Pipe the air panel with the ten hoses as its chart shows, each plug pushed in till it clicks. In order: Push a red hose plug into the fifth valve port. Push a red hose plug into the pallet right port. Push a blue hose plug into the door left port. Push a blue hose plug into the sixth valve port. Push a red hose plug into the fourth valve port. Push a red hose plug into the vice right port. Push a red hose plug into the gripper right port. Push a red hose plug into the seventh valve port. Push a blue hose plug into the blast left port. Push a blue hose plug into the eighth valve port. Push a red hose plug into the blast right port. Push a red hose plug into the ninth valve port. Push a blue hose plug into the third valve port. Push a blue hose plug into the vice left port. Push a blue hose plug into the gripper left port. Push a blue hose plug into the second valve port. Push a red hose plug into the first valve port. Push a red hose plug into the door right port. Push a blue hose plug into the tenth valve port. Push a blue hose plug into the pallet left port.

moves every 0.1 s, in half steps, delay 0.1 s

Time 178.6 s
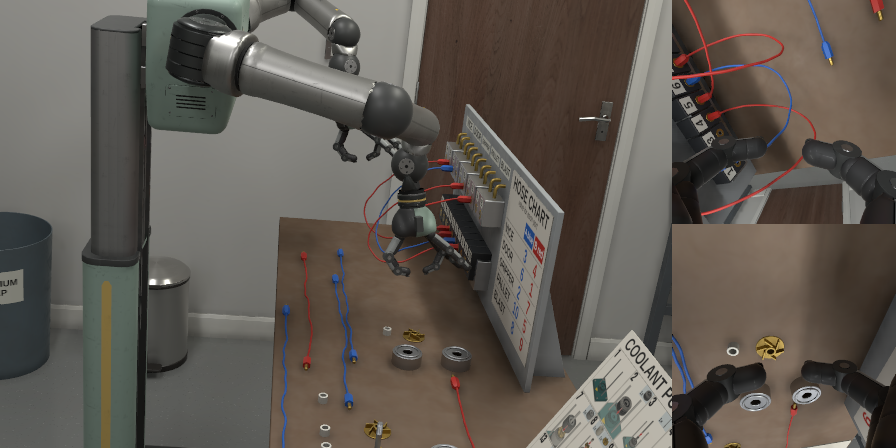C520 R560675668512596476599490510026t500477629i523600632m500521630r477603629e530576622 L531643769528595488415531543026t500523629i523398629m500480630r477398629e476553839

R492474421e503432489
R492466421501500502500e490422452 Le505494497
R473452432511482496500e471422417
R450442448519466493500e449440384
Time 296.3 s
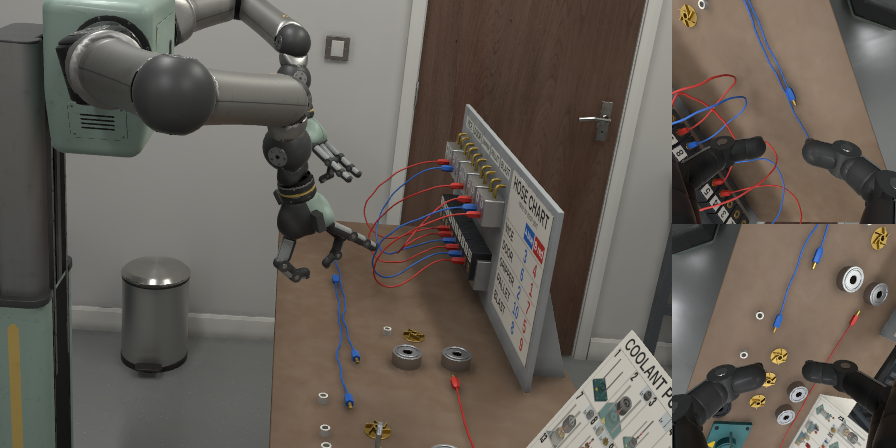C520 R510644587527595515580469552026t500477629i523601631m500521630r477603629e461556511 L505644713528595488415530544026t500523629i523400631m500479630r477400632e449555783

hold
hold
hold
hold
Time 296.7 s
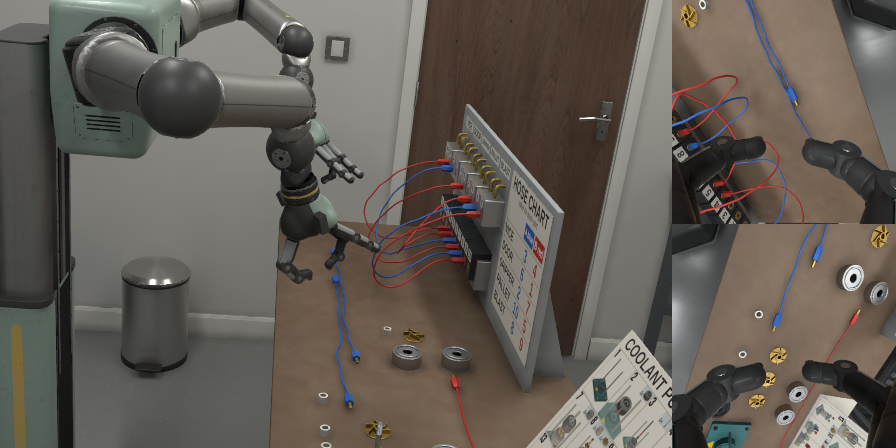C520 R509643587527595515580469552026t500477629i523601631m500521630r477603629e460556511 L503643713528595488416531544026t500523629i523400631m500479630r477400632e448555783

hold
hold
R499506503498504501500 L497506499501496502500
R501520509498510504500 L497518499500490504500
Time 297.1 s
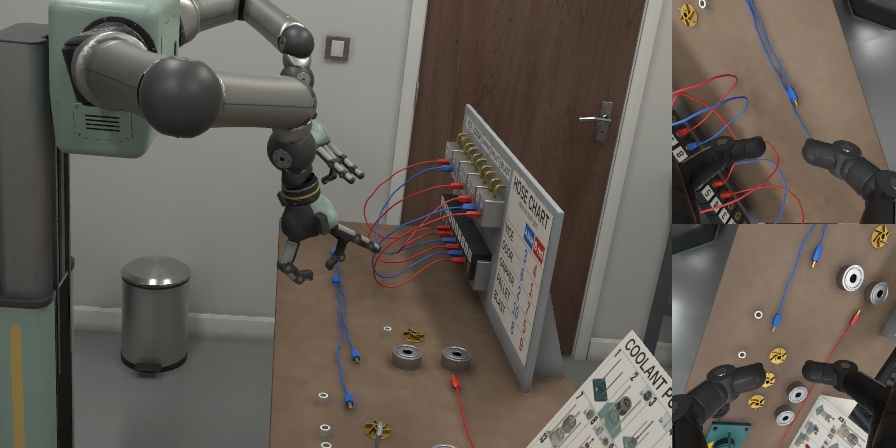C520 R510644587527595515580469551026t500477629i523601631m500521630r477603629e462556511 L505644713528595488415530544026t500523629i523400631m500479630r477400632e449555783

R513550518497520511500 L503548501502478511500
R526578529496532516500 L512578500504464519500
R536600537493540520500 L516598500505456525500
R538610540493542520500e599542595 L516608500505454525500e583536444
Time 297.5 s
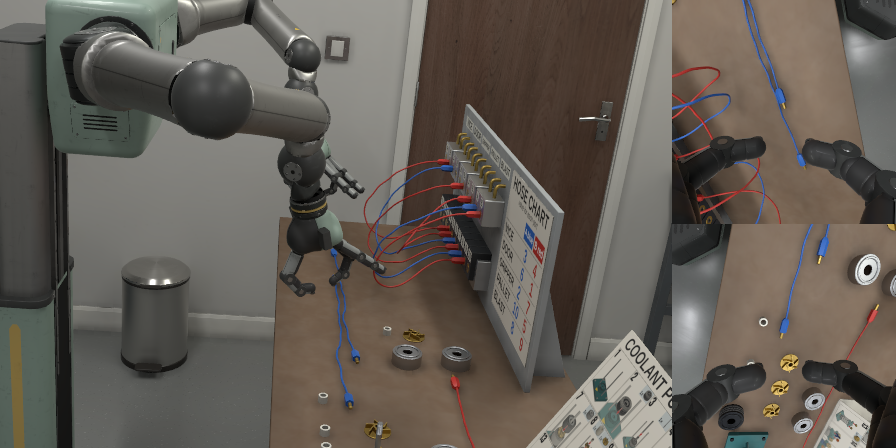C520 R513657592519598508591479536026t500477629i523601631m500521630r477603629e479561524 L506657713519598495405519526026t500523629i523400631m500479630r477400632e463559775

R534608541492542519500e582548595 L515606498505460520500e571542444
R528600539493538516500e564556592 L513600499504468514500e556550453
R522590533497526511500e545556576 L519592500501482506500e538552459
R521574527499514505500 L524580502501494502500e529544466
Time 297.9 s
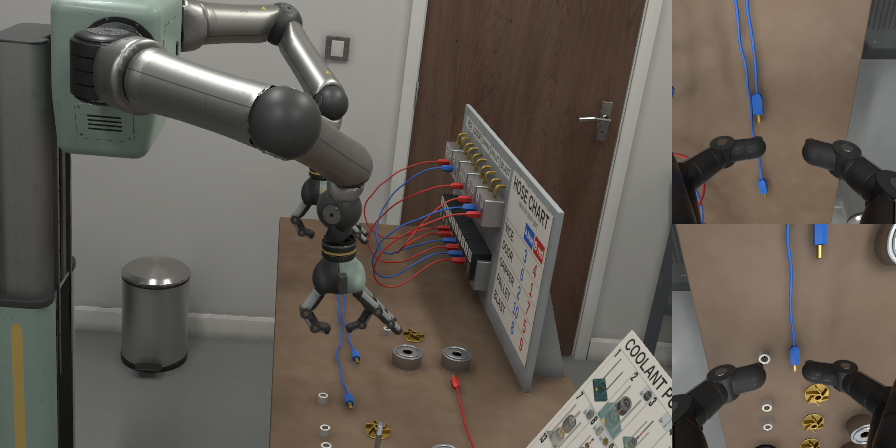C520 R521681600506600499600494508026t500477629i523601631m500521630r477603629e494572543 L510680713504600502400504499026t500523629i523400631m500479630r477400632e476570764

R517556520 L533564501
R511538514 L538544501
R507520508 L531524500
L518508499
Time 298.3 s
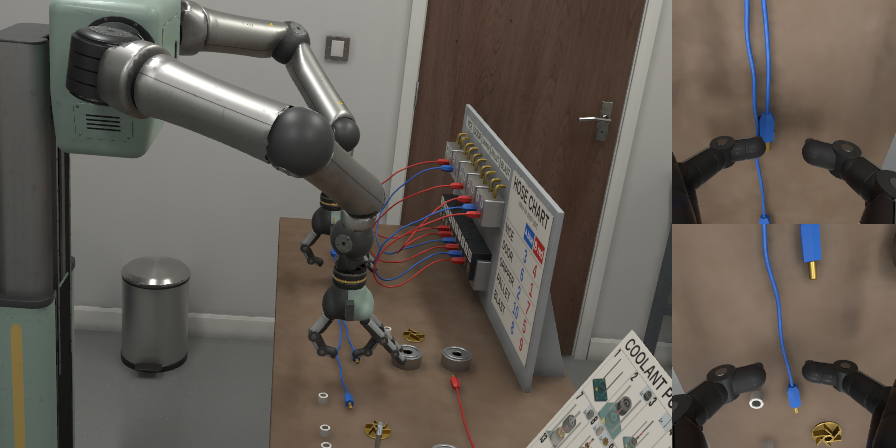C520 R525693604504600498600496504026t500477629i523601631m500521630r477603629e496579550 L518693714504600502400504498026t500523629i523400631m500479630r477400632e480576759

L507500500
hold
hold
hold
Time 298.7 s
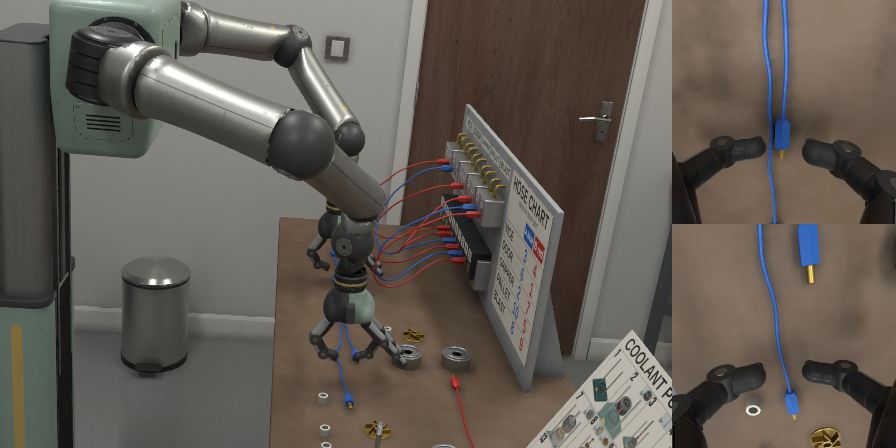C520 R525693605504600498600496504026t500477629i523601631m500521630r477603629e496578550 L520694714504600502400504498026t500523629i523400631m500479630r477400632e480576758

hold
hold
hold
R498498497
hold
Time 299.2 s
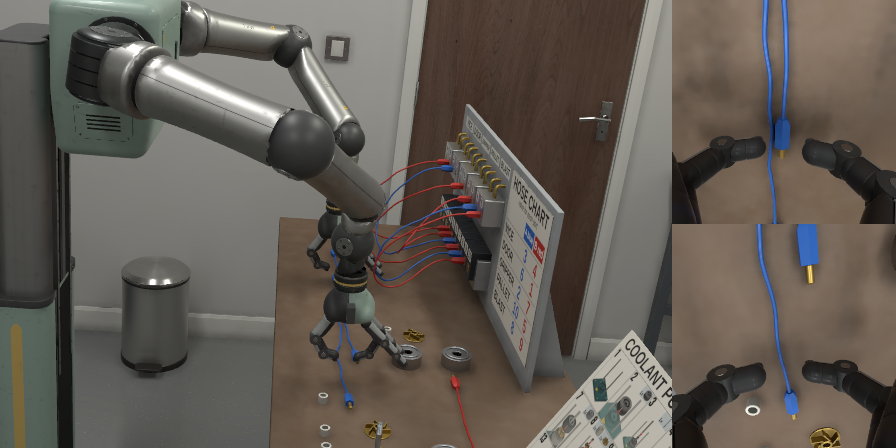C520 R525693604504600498600496504026t500477629i523601631m500521630r477603629e496578550 L520694714504600502400504498026t500523629i523400631m500479630r477400632e480576758

hold
R497500499
hold
L497500499500498500500
L497504499
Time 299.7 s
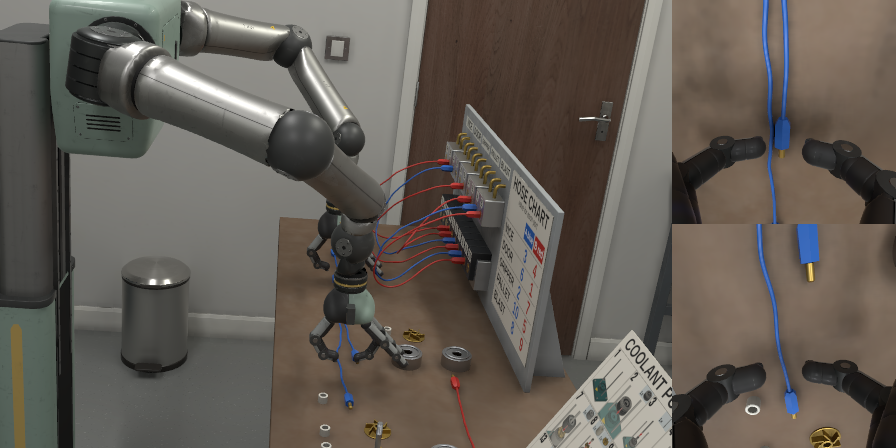C520 R525693604504600498600496504026t500477629i523601631m500521630r477603629e496579550 L520694714504600502400504497026t500523629i523400631m500479630r477400632e480576758

L497508499500496500500
L499514498500494500500
L499516498
L499516498499498498500
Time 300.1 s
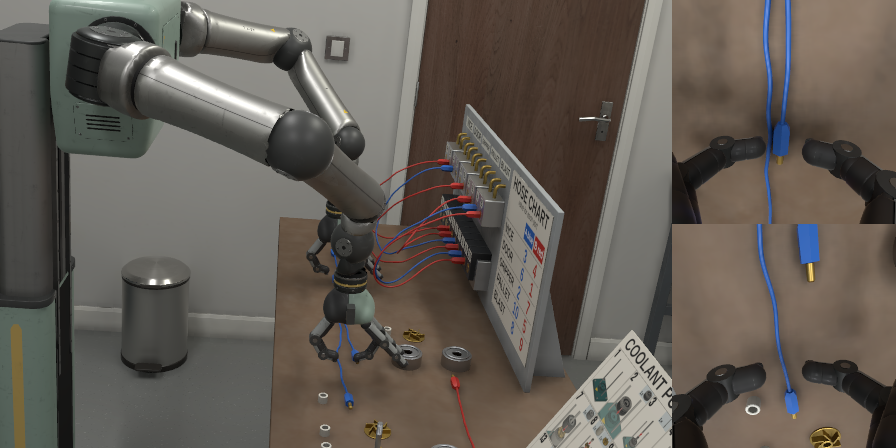C520 R525693604504600498600496504026t500477629i523601631m500521630r477603629e496579550 L520697714504600502400504494026t500523629i523400631m500479630r477400632e481578757

L497516499499498498500
L496514500500498500500
L491508501
L483502499
